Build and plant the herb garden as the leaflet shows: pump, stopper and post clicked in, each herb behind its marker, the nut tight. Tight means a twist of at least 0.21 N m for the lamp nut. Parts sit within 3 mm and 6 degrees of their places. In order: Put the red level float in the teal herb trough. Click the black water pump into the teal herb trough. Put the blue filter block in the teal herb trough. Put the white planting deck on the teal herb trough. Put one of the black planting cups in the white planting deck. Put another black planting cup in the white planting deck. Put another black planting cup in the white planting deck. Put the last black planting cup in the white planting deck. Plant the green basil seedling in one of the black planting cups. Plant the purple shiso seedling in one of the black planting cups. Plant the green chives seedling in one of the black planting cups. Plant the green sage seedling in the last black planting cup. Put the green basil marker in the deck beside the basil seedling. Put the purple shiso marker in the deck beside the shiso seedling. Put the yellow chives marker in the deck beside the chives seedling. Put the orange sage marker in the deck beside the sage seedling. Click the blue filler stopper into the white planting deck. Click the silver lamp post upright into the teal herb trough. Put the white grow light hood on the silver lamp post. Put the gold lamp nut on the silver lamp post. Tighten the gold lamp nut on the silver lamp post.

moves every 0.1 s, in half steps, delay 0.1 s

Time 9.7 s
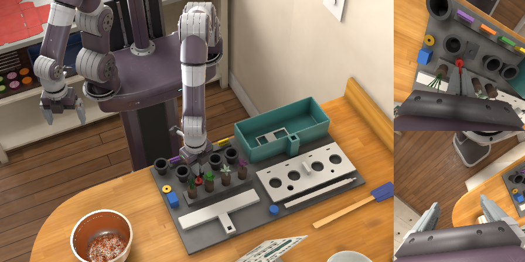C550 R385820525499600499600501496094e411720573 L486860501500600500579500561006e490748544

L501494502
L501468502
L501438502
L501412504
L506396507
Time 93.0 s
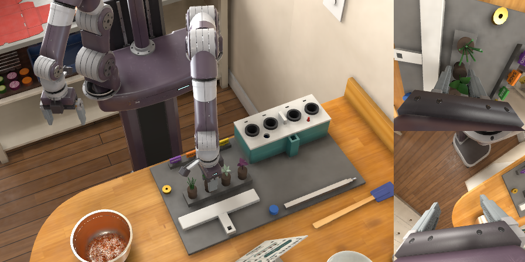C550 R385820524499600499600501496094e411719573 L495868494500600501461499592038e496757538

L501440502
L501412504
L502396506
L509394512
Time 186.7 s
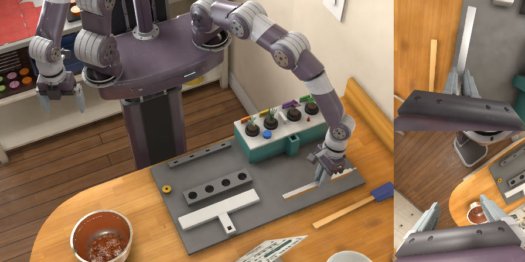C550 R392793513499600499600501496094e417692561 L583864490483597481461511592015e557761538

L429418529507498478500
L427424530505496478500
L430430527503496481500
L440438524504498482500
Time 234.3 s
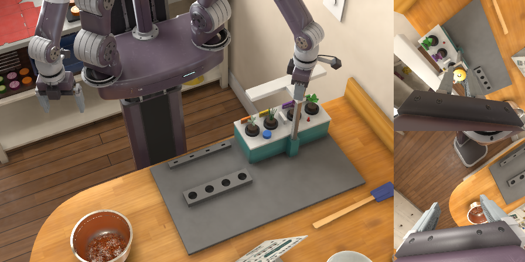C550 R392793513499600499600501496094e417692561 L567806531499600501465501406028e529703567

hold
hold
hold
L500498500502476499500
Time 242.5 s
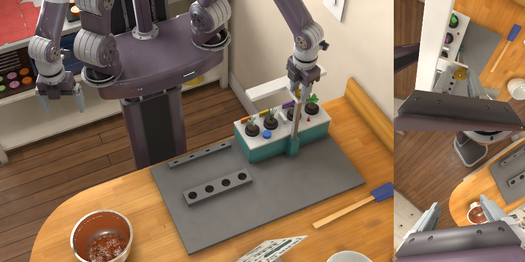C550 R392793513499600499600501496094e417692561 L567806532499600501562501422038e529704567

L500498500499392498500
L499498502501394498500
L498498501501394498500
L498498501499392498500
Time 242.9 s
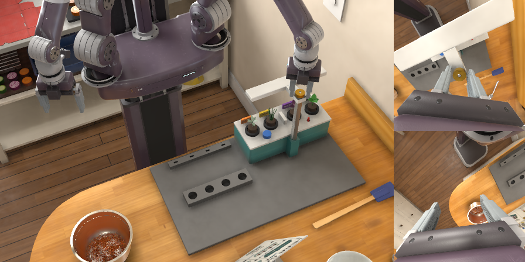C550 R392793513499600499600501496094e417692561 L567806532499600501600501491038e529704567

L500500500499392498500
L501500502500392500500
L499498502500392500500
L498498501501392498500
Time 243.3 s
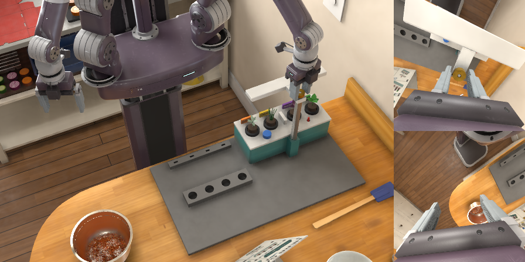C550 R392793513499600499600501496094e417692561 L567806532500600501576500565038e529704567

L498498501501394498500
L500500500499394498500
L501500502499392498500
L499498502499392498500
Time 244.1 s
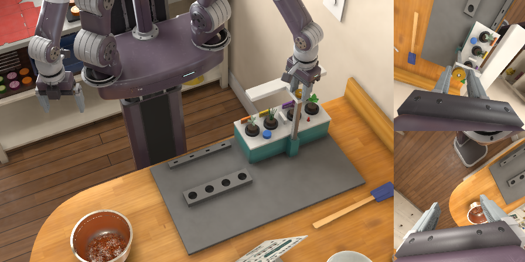C550 R392793513499600499600501496094e417692561 L567806532500600502431499573038e528704567

L501500502501394498500
L499500502501392498500
L498500501499416498500
L498500501500460500500
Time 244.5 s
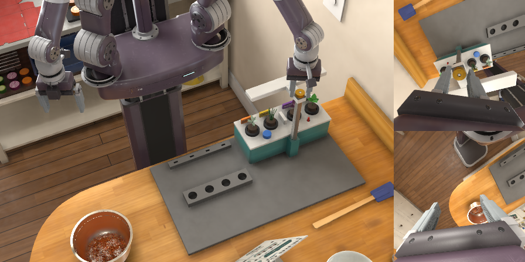C550 R392793513499600499600501496094e417692561 L567806532499600502400499501038e529704567

L498500501500490500500
hold
hold
L501498502500500500462
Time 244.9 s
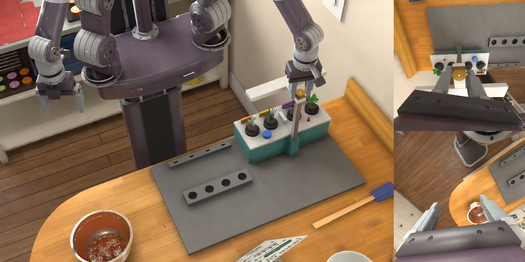C550 R392793513499600499600501496094e417692561 L567807532499600502401500483038e529704567

hold
hold
hold
L498498501500508500500
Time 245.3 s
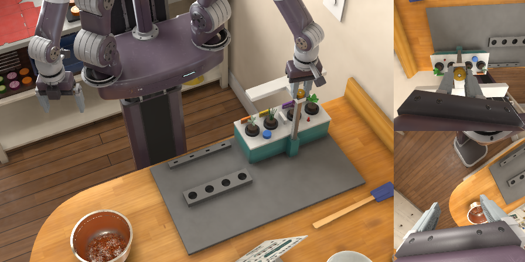C550 R392793513499600499600501496094e417692561 L567807532499600502401499483028e529704567

L498498501500546500500
L499498502501586502500
L498498501499604502500
L498498501499606502500
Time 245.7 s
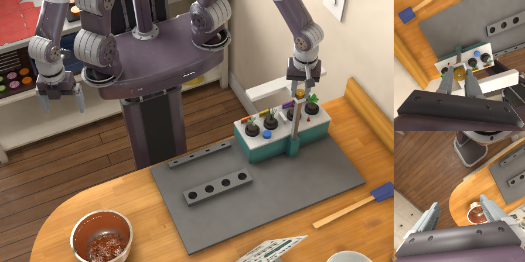C550 R392793513499600499600501496094e417692561 L568807532500600502403499526028e529704567

L498498501499608502500
L496498501501608504500
L496498501501608504500
L497498503501606504500
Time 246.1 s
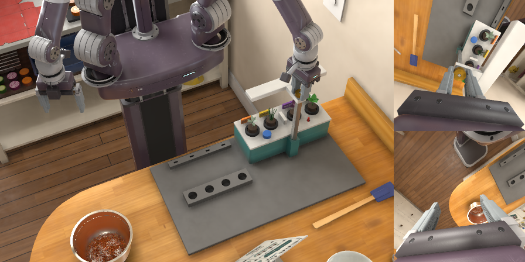C550 R392793513499600499600501496094e417692561 L568807531501600501451500587028e528704567

L497498503501606504500
L497498503501608504500
Re500502500 L497498503503608503500e507496494
L497498503502608501500
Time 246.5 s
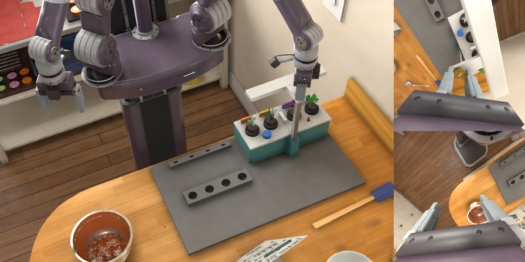C550 R392793513499600499600501496094e417692561 L568807531500600500529500596028e528704567

L497498503501608502500
L497498503501608502500
L497498503501608502500
L497498503501608502500
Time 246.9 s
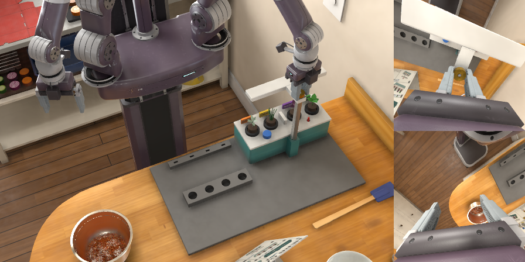C550 R392793513499600499600501496094e417692561 L568807531500600500589500545028e529703567

L497498505501608504500
L497498505501608504500
L497498505501608502500
L497498505501608502500
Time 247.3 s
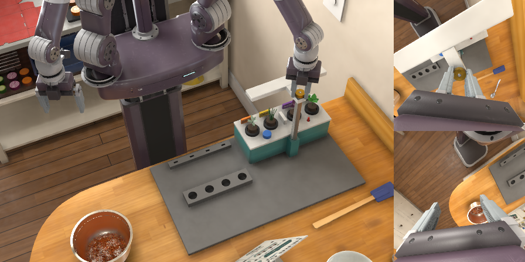C550 R392793513499600499600501496094e417692561 L567807531500600501594500467028e529703567

L499498504501608504500
L499498504501608504500
L499496504501608504500
L499496504501608502500
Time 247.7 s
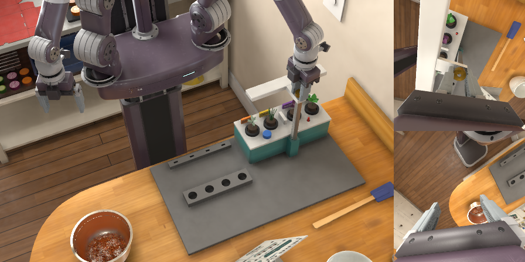C550 R392793513499600499600501496094e417692561 L567807531499600500541501409028e529703567

L499496502501608502500
L499496502501600502500
L499496502501562502500
L499496502501522502500
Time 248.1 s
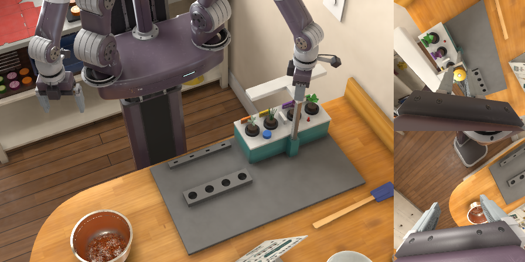C550 R392793513499600499600501496094e417692561 L567807531499600501469501405028e529703567

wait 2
L499496502502500499500
hold
L499496502500500500510
hold
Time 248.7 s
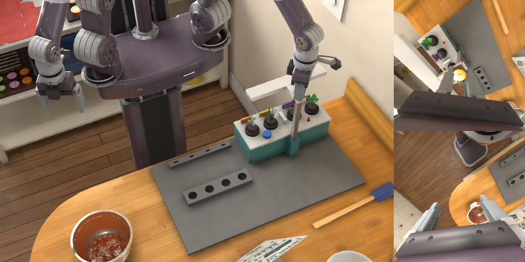C550 R392793513499600499600501496094e417692561 L567807531499600501465501406028e529703567

hold
hold
L500500500502476499500
L500500500502434499500
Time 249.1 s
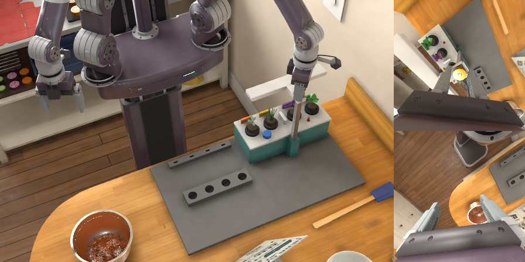C550 R392793513499600499600501496094e417692561 L567806532499600501467501406038e529703567

L499500502502404499500
L499498502501394498500
L498498501501392498500
L498498501499392498500
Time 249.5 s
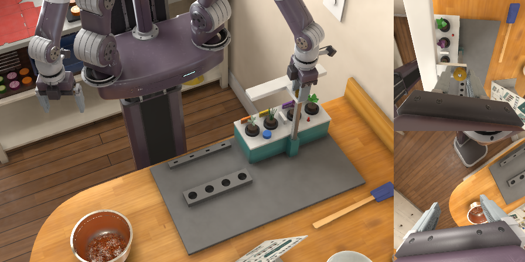C550 R392793513499600499600501496094e417692561 L567807532499600502536502407038e529703566

L500500500500392500500
L500498500502392499500
L498498501502392499500
L498498501501394498500
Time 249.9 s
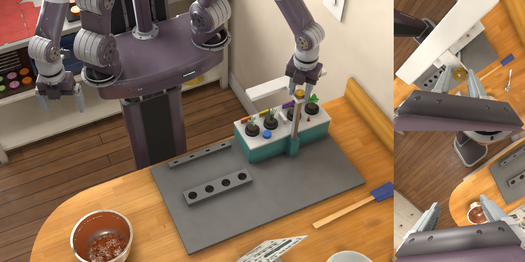C550 R392793513499600499600501496094e417692561 L567807532498600501592502462038e530704567

L499500502501394498500
L498498501500392500500
L500498500500392500500
L500498500501392498500
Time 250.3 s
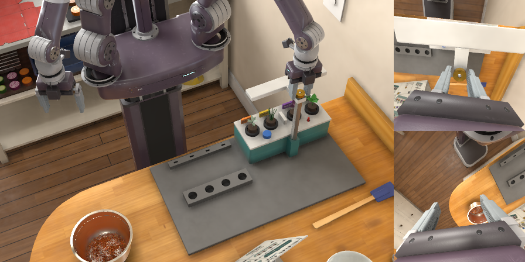C550 R392793513499600499600501496094e417692561 L567807532498600500592502540038e529703567

L501500502501392498500
L498498501500392500500
L498498501500392500500
L498498501501394498500
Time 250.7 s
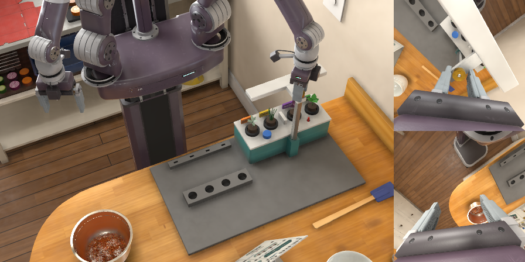C550 R392793513499600499600501496094e417692561 L567807531499600500534500594038e529703567

L499498502501394498500
L501498502499392498500
L501500502500392500500
L498500501500392500500
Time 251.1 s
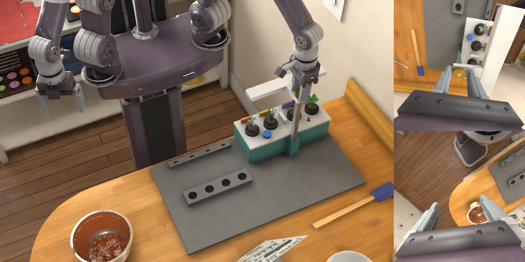C550 R392793513499600499600501496094e417692561 L567807532499600500456499590038e529703567

L498498501501392498500
L498498501501394498500
L500498500501394498500
L501498502499392498500
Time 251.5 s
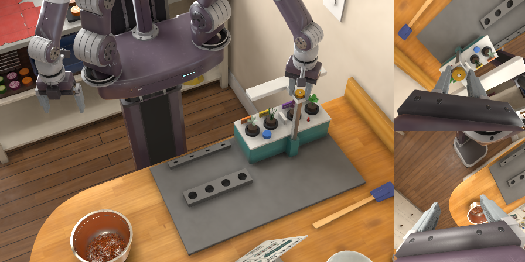C550 R392793513499600499600501496094e417692561 L567807532499600501405499531038e529703567

L499500502500416500500
L498500501500460500500
L500500500
hold
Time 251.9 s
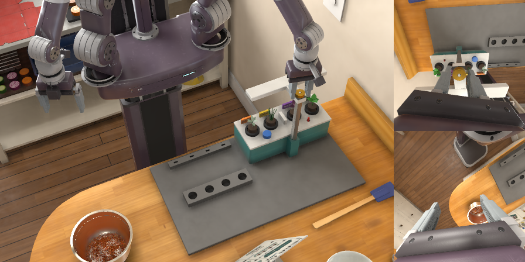C550 R392793513499600499600501496094e417692561 L567807532499600501401499483038e529704567

L498498501500500500500
L498498501500500500462
hold
hold
hold
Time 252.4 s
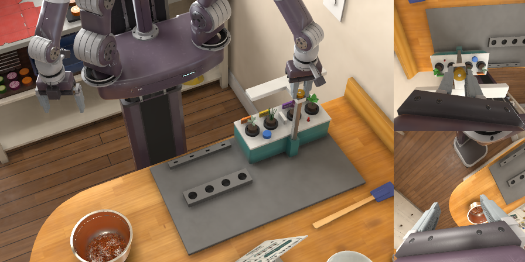C550 R392793513499600499600501496094e417692561 L567807532499600501401499483028e529704567

L499500502500508500500
L499500502500544500500
L498500501500584500500
L498500501498604501500
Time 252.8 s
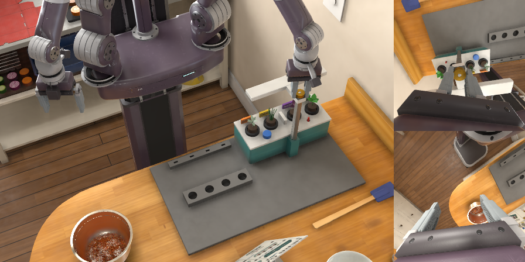C550 R392793513499600499600501496094e417692561 L567807532500600501400500506028e529703567

L498500501499608502500
L498500501499608502500
L498500501499608502500
L498500501499606502500
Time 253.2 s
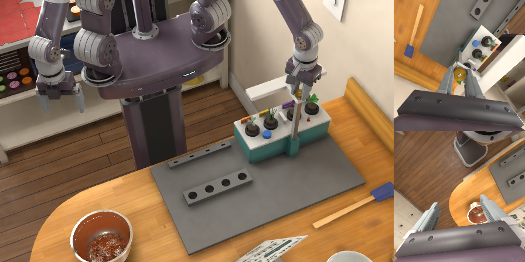C550 R392793513499600499600501496094e417692561 L568807531500600500435500576028e529703567

L496498501499606502500
L496498501501608502500
L497498503501608502500
L497498503501608504500
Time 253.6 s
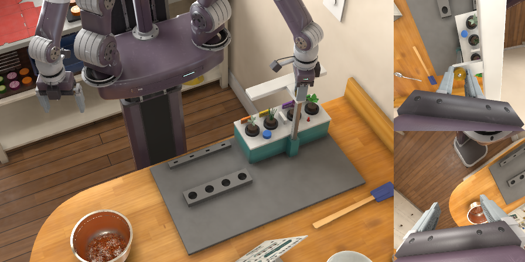C550 R392793513499600499600501496094e417692561 L568807531500600500509500600028e529703567

L497498503501608504500
L497498503499608502500
L497498503499608502500
L497498503499608502500
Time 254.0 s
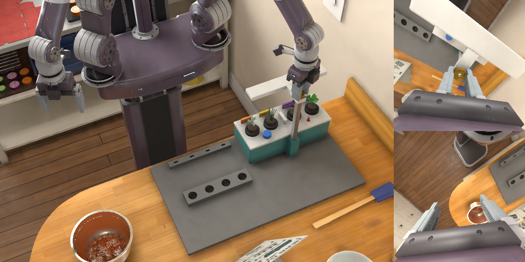C550 R392793513499600499600501496094e417692561 L568807531499600500578500562028e529704567

L497498503499608502500
L497498503499608504500
L497498503501604504500
L497498503501586502500
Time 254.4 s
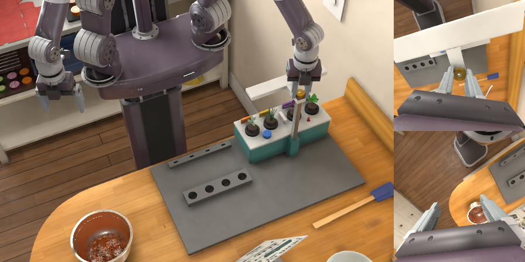C550 R392793513499600499600501496094e417692561 L568807531499600501599501487028e529704567

L497498503501566502500
L499498502501558504500
L499498504501554504500
L497498505501546502500
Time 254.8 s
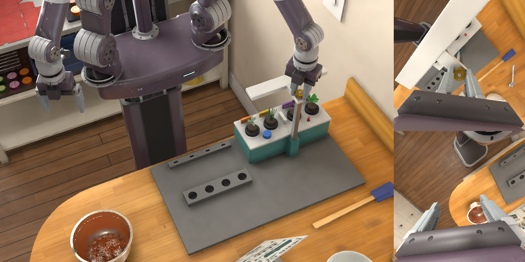C550 R392793513499600499600501496094e417692561 L567807531499600501580501440028e529704567

L499498502501538502500
L499498502501534502500
L499498504501532502500
L499498502501524502500
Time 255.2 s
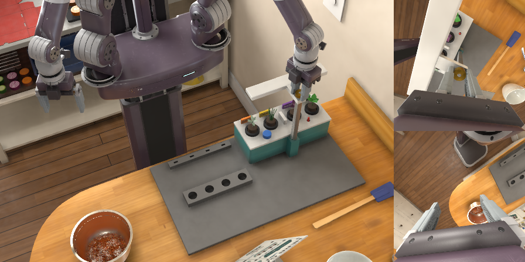C550 R392793513499600499600501496094e417692561 L567807531499600501560501420028e529704567

L499498502501516502500
L499498502501512502500
L499498502500496500500
hold
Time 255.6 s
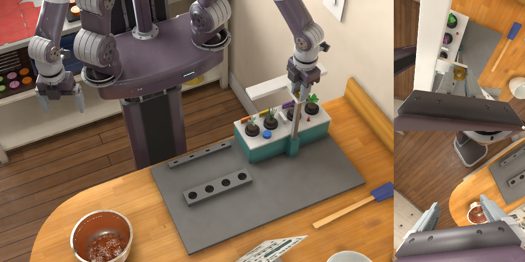C550 R392793513499600499600501496094e417692561 L567807531499600501552501415028e529704567

hold
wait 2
L501498502500506500500
L501498502500514500500
L499498502500520500500
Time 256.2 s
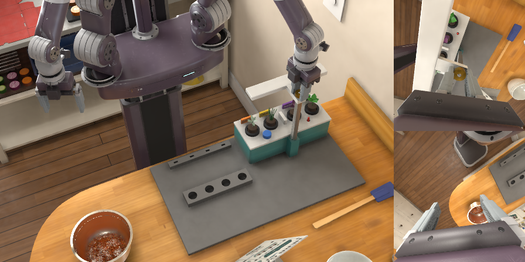C550 R392793513499600499600501496094e417692561 L567807531499600501553501415028e529704567

L499498502500520500500
L501498502500514500500
hold
hold
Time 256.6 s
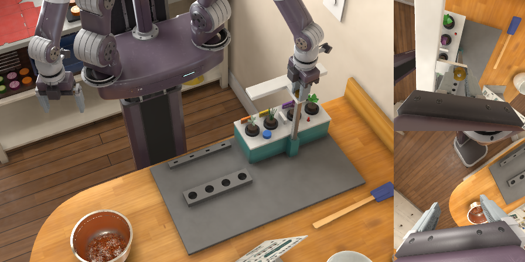C550 R392793513499600499600501496094e417692561 L567807531499600501544501410028e529704567

L499498502500502500514
hold
hold
hold
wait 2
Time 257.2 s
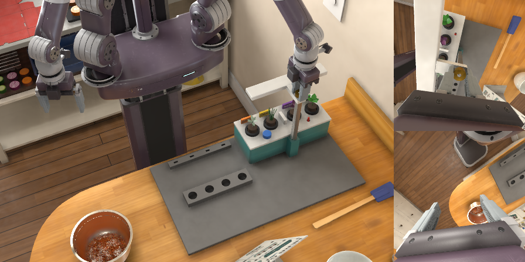C550 R392793513499600499600501496094e417692561 L567807531499600501543501410034e529704567

L500496500
L500476500
L496456501500500500518
L485460500500498500500
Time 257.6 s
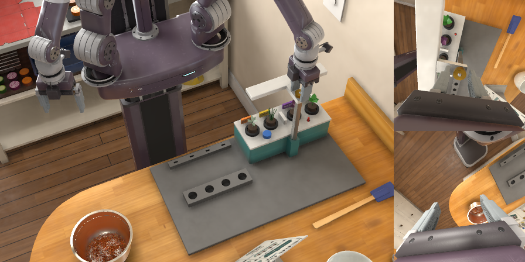C550 R392793513499600499600501496094e417692561 L568805531499600501543501409042e528703567

L468474498500494500500
L443488494500488500500
L419496490500482500500
L399498487501476502500
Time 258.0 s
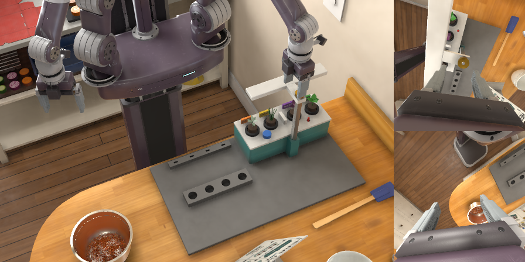C550 R392793513499600499600501496094e417692561 L561799531500600501547501412060e522700570

L389498486501474502500
L387500486501474502500
L387500488499476502500
L389500488499476502500e466488513
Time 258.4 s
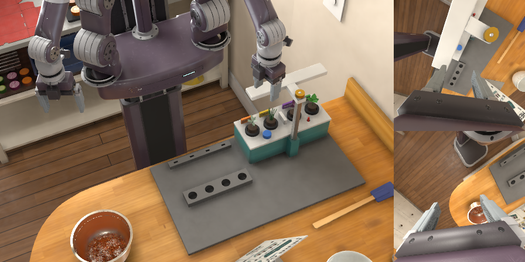C550 R392793513499600499600501496094e417692561 L538799528500600501562501422060e512697574

L393500487499476502500e471490508
L412500488499480504500e478496504
L436500492499486504500e486500502
L464498497501492504500e494498500
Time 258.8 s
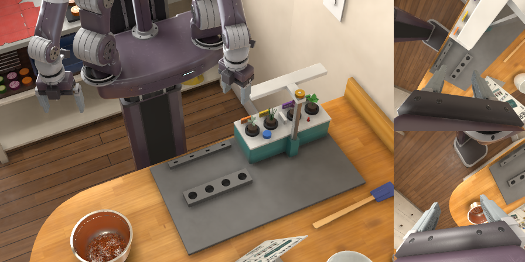C550 R392793513499600499600501496094e417692561 L516799525500600500574500433060e505695576

Re503506503
L500500500e502502499
Le502498499
hold
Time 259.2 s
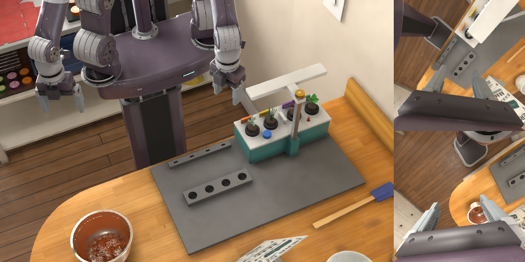C550 R392793513499600499600501496094e417692561 L512799525499600501577501436060e504695576

hold
hold
hold
hold
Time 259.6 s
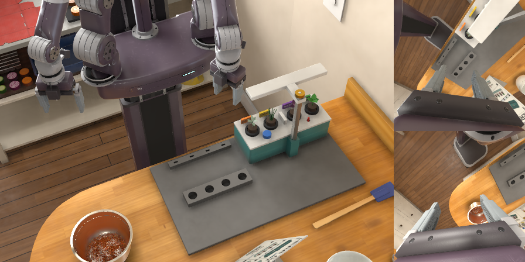C550 R392793513499600499600501496094e417692561 L512799525498600501577502436060e504695576

hold
hold
hold
hold
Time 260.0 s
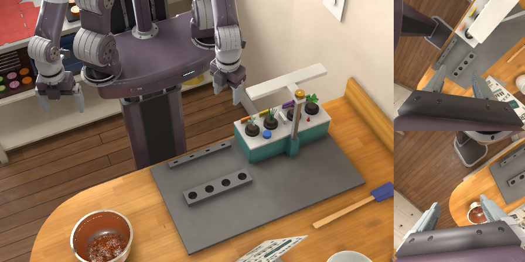C550 R392793513499600499600501496094e417692561 L512799525498600501577502436060e504695576

done
